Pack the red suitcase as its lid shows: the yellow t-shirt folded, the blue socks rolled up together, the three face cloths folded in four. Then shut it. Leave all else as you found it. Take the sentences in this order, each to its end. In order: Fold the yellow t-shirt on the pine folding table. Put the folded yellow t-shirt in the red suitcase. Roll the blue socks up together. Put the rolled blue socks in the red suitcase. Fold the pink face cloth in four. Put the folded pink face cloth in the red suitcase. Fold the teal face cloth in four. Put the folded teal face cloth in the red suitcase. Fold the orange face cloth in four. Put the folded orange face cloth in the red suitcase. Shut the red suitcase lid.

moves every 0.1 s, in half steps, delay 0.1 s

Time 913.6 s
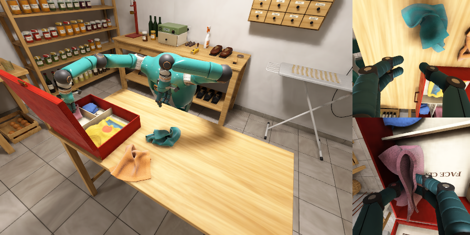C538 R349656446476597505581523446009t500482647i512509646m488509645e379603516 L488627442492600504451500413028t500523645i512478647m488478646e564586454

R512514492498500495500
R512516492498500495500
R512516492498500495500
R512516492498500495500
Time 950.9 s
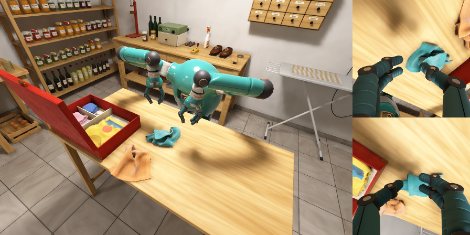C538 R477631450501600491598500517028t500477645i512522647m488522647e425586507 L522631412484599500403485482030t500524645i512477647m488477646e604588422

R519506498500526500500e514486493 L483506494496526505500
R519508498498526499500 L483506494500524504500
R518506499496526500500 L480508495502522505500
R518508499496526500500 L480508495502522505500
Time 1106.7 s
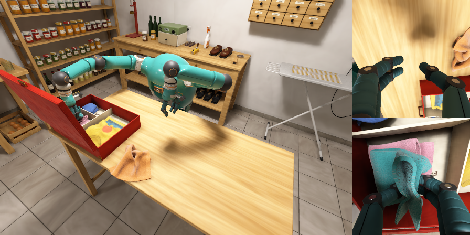C538 R356659441495600495585501447006t500488643i512510645m488512646e376606516 L499628424500600500436500423028t500523645i512478647m488478647e566595448

R500498500495498491500
R500498500495500491500
R499500502495500491500
R499500502494500493500
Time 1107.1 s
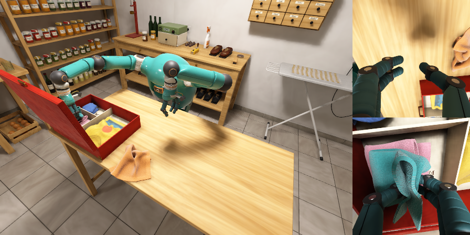C538 R356659440502600491585494447006t500488643i512510645m488512646e374607517 L499628424500600500436500423028t500523645i512478647m488478647e566595448

R500500500494498493500
R500500500494498493500
R498500499496500494500
hold
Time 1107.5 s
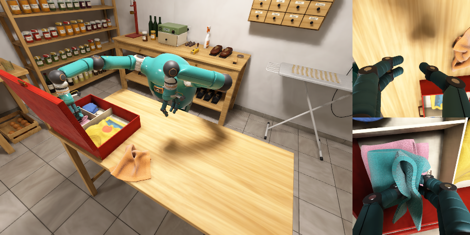C538 R356659441507599487585487448006t500488643i512510645m488512646e372607519 L499628424500600500436500423028t500523645i512478647m488478647e566595448

hold
hold
hold
R504500500t500514494
R508500497t500506497i500496498m500494497
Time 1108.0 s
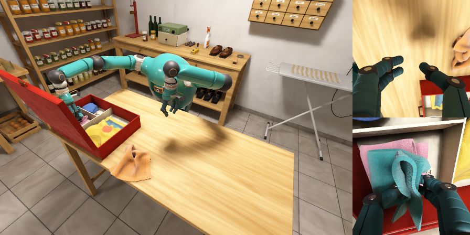C538 R356659440509599487584486448006t500488643i512510645m488512646e372608520 L499628424500600500436500423028t500523645i512478647m488478647e566595448

R509498495t500490501i500512501m500510500
R510498493t500477502i500524501m500521500
R509500495t500475502i500524501m500522500
R509500495501500503500m500516500
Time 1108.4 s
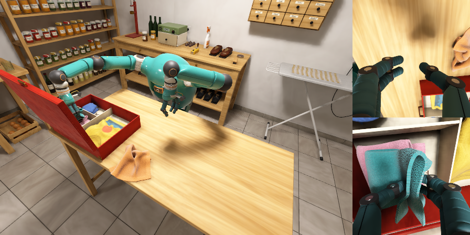C538 R358659440509599487584486448025t500479644i512521646m488521646e373608519 L499628424500600500436500423028t500523645i512478647m488478647e565595448

R509500495t500493500i500507500m500507500
R509498495t500499500i500502500m500502500
R509498495
R509498495502500501500
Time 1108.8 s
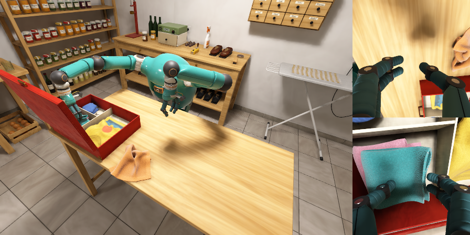C538 R360659439507599487585487448056t500462645i512536646m488536646e373607518 L499628424500600500436500423028t500523645i512478647m488478647e565595448

R509500495501500503500
R509498495501500503500
R508498497
R509498495
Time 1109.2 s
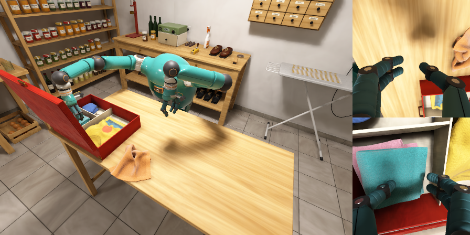C538 R362658438506599488585488448056t500463645i512536646m488536646e374607517 L499628424500600500436500423028t500523645i512478647m488478647e565595448

R509498495501500503500
R509496495
hold
hold
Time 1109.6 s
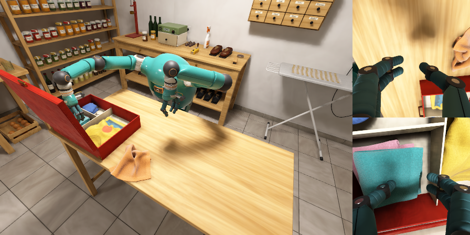C538 R363658437505599489585490448056t500463645i512536646m488536646e376606516 L499628424500600500436500423028t500523645i512478647m488478647e565595448

hold
R500494500502500501500e508490497
R502486501503500504500
R504478500504500506500
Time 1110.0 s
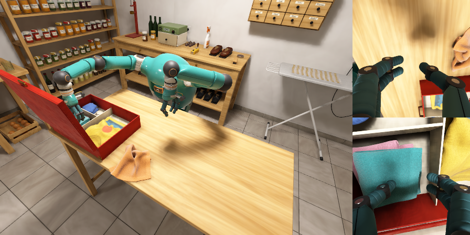C538 R364657437504599489585491448056t500463645i512536646m488536646e377605516 L499628424500600500436500423028t500523645i512478647m488478647e565595448

R503476499506502507500
R503474499506502507500
R504474500504500506500
R502478501504500506500
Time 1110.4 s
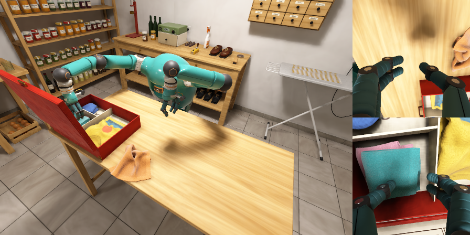C538 R364652436500600492585496447056t500463645i512536646m488536646e380603513 L499628424500600500436500423028t500523645i512478647m488478647e565595448

R500486500
R500492500501500503500
R500498500
hold
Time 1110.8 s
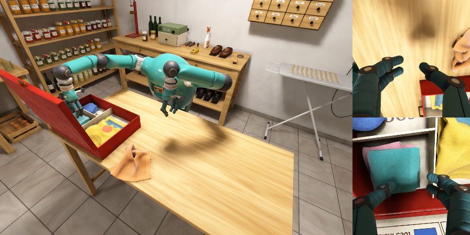C538 R364649437497600494585500447056t500463645i512536646m488536646e382601512 L499628424500600500436500423028t500523645i512478647m488478647e565595448

hold
R512496497502500501500
R525490494503500504500
R537486491504502506500
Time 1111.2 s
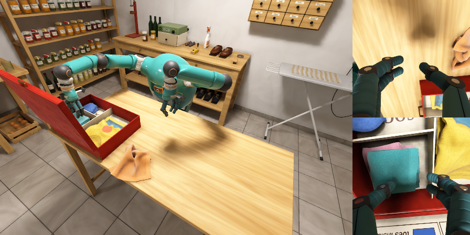C538 R366648436496600495585501447056t500463645i512536646m488536646e383601512 L499628424500600500436500423028t500523645i512478647m488478647e565595448

R544486490504502506500
R546488491504500506500
R546490491504500506500
R547496489504500506500
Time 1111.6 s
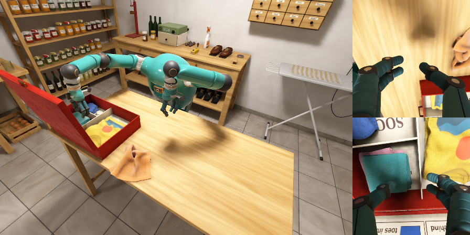C538 R375646434491600497584506447056t500463645i512536646m488536646e387599509 L499628424500600500436500423028t500523645i512478647m488478647e565595448

R549500490501500507500e520488490
R550500492500502509500e518484495
R547500493501502507500
R540502494502500505500
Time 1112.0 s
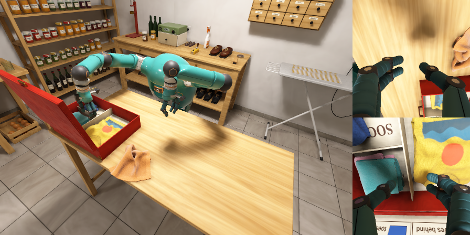C538 R385645432485599499583512446056t500463645i512536646m488536646e392597507 L499628424500600500436500423028t500523645i512478647m488478647e565595448

R529500496500500504500
R514500498
R504500500
hold
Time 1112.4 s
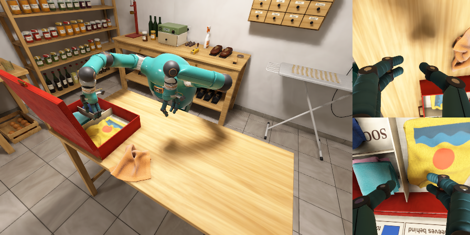C538 R390645431483598499583514446056t500463645i512536646m488536646e394596506 L499628424500600500436500423028t500523645i512478647m488478647e565595448

hold
R507492508501492498500t500504500i500496500m500496500 L482504481500498500500
R517484517501484498500t500510500i500495500m500490500 L463508461497496501500
R523476526500478496500t500505500i500495500m500495500 L446514446497492501500
R528474531501472494500t500505500i500495500m500495500 L438516438496490503500
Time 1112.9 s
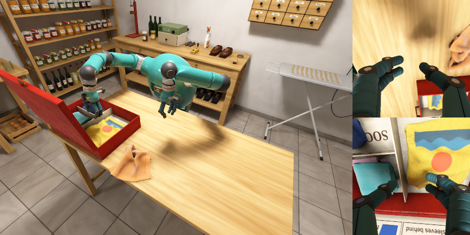C538 R392644433484599498586513451049t500467645i512533647m488532647e393594508 L495629420499600500437499422028t500523645i512478647m488478647e561595446

R531474532501470494500t500503500i500495500m500496500 L436520437496490503500
R533478533501470494500t500501500i500499500m500499500e476480528 L442522440495492502500
R530482534501470494500t500506499i500496499m500496499e478478529 L447524447495492502500
R530484534501470494500t500501500i500498500m500499500e479484526 L451524453495490502500
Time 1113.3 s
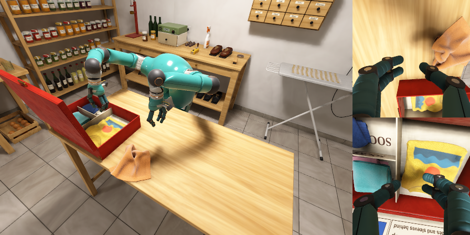C538 R400638441489599495596509473039t500472645i512528647m488527647e385589516 L481634405498600498444497417028t500523645i512478647m488478647e544597440

R530488534503470495500t500505499i500496499m500496499 L458528458
R530492534503468495500t500499500i500499500m500500501 L460530462497496501500
R530492536500468496500 L463532465497496501500
R531494537500468496500 L464534468497496501500
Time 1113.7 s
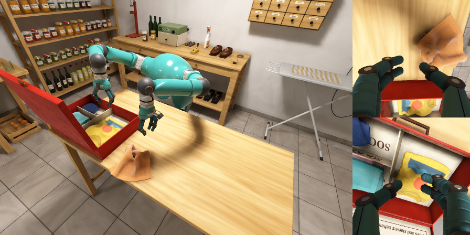C538 R406636447494600494600506493033t500475645i512525646m488525646e382588519 L473639398498600496447495415028t500523645i512478647m488478647e535599439

R531494537502470496500 L467536471
R530496534503470495500 L471540473497498501500
R530496534501468494500 L475542477497496501500
R530498536500470496500e488496516 L478542481499496502500
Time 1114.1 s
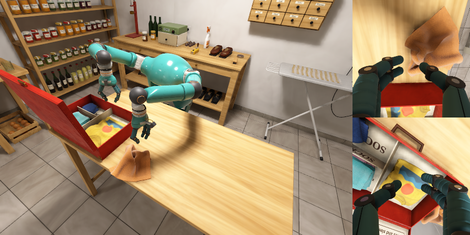C538 R412634455498600493599503516035t500474645i512526646m488526647e378587523 L465647391497600495449494414028t500523645i512478647m488478647e526603438

R524498529502476496500e491494514 L484536488499498502500e485510500
R517498521501482498500 L492526494
R508500511501490498500 L496514498
L498506499
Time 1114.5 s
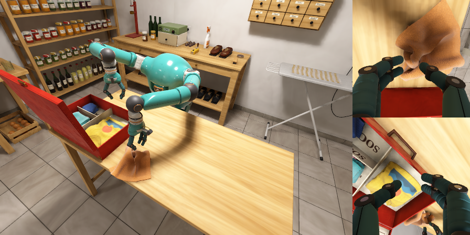C538 R418634461502600493594500534035t500473645i512526646m488526647e376587526 L462654388497600494451493413028t500523645i512478647m488478647e522606437

hold
hold
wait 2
L501502498
L499506497500498500500
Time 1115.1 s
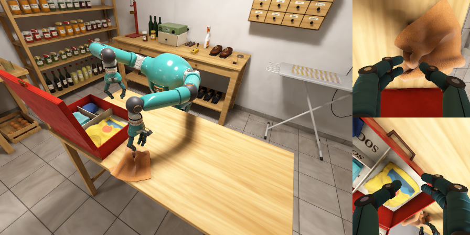C538 R418634461503600494594500535035t500473645i512526646m488526647e376587526 L462655388497600494451493413028t500523645i512478647m488478647e522606437

L498510495501498498500
L498512495
L498512495503500499500
L498510495
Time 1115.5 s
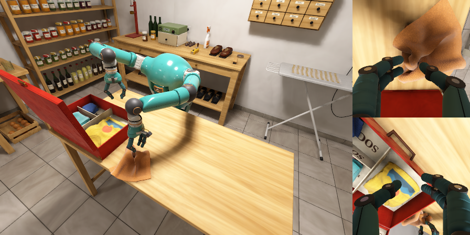C538 R418634461503600494594500535035t500473645i512526646m488526647e376587526 L461657387497600495452494413028t500523645i512478647m488478647e521607437

L497510496
L497510496501500498500
L497512496
L498512495503500499500
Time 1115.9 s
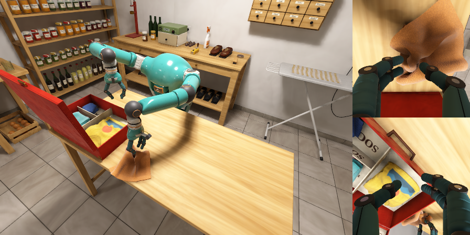C538 R418634461503600494594500535035t500473645i512526646m488526647e376587526 L461659386498600496452495413028t500523645i512478647m488478647e518608437

L500512496
L501510498
L500510500501500498500
L498510499
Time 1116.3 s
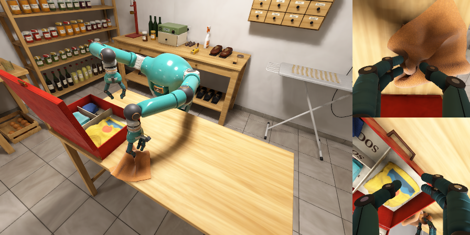C538 R418634461503600494594500535035t500473645i512526646m488526647e376587526 L461662386498600497452497413028t500523645i512478647m488478647e516610437

L498512499503500499500
L499512497503500499500
L500512500504500497500
L500512500
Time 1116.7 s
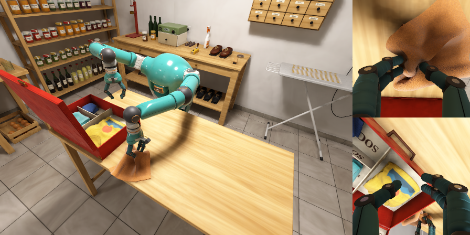C538 R418634461503600494594500535035t500473645i512526646m488526647e376587526 L461664385499600499452499413028t500523645i512478647m488478647e515611437

L500512500503500499500
L500512500
L500512500503500499500
L500512500
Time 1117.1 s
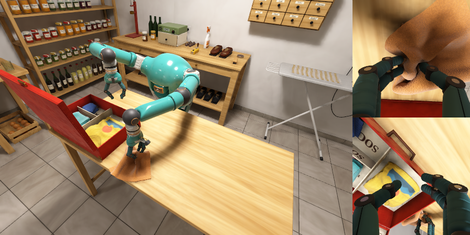C538 R418634461503600494594500535035t500473645i512526646m488526647e376587526 L461666386501600501452501412028t500523645i512478647m488478647e513613438

L498512499503500499500
L501512498
L501512498501500498500
L501512498502500496500
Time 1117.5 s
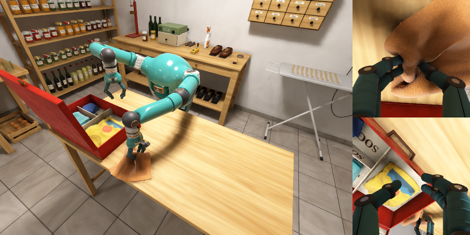C538 R418634461503600494594500535035t500473645i512526646m488526647e376587526 L461669385501600503452503412028t500523645i512478647m488478647e511615438

L500514500504500497500
L500498500500500500500
Li500499500
L501500498
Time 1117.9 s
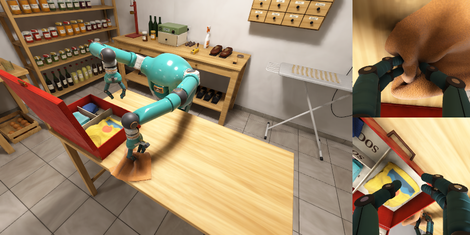C538 R418634462503600494594500535035t500473645i512526646m488526647e376587526 L461669386502600504452505413028t500523645i512479646m488479646e509615438

Li500499500
hold
hold
L508502506m500499500
L517502515500502500500m500499501
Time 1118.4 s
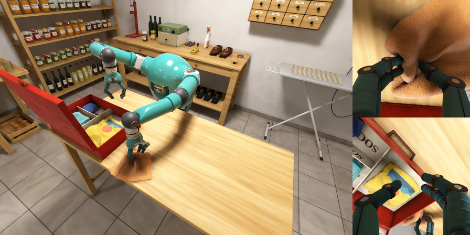C538 R418634461503600494594500535035t500473645i512526646m488526647e376587526 L461669385502600503452504413028t500523645i512478646m488478646e510615438

L527502523500506500500
L531502528500506500500
L532502530500506500500i500499501
L532502530502506501500
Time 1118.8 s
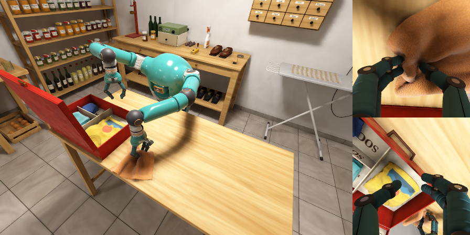C538 R418634461503600494594500535035t500473645i512526646m488526647e376587526 L466669391502600503449504414028t500523645i512478646m488479647e525613436

L532502530502506501500m500498500
L532502530502506501500
L532502530500506500500
L530502530500506500500t500499500
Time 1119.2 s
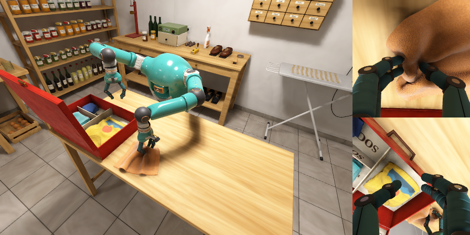C538 R418634461503600494594500535035t500473645i512526646m488526647e376587526 L472669396502600503445504416028t500524645i512478647m488478647e534612435

L530502531500506500500
L530502531502506501500
L530502531502508501500i500499500
L530502531500506500500
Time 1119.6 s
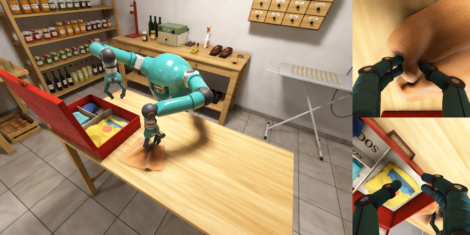C538 R418634461503600494594500535035t500473645i512526646m488526647e376587526 L479669403502600502441503419028t500523645i512478647m488478647e544611436

L529502533500506500500
L529502533500506500500
L529502533502506501500
L530500531502506501500
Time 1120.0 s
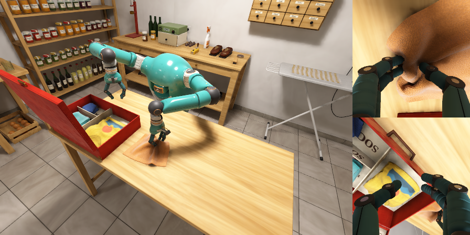C538 R418634461503600494594500535035t500473645i512526646m488526647e376587526 L486669411502600502437503422028t500523645i512478646m488478646e555609439

L530500531501506498500
L527502532501506498500
L527502532500506500500e531488514
L529502533502506501500
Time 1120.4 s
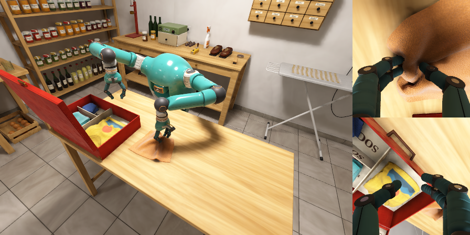C538 R418634461503600494594500535035t500473645i512526646m488526647e376587526 L492669418503600502434503425028t500523645i512478646m488478646e562608442

L528500535502506501500
L528502535500508500500
L527502532500508500500
L527500532500506500500
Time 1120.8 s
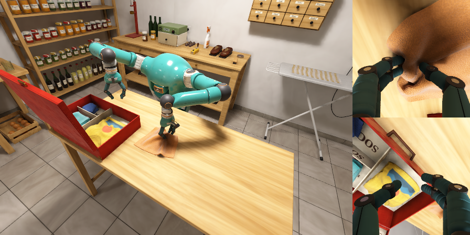C538 R418634461503600494594500535035t500473645i512526646m488526647e376587526 L497669424502600502430503428028t500523645i512478646m488478646e567607444

L529500533502506501500
L528502535502506501500
L526502534501506498500
L524500533501506498500
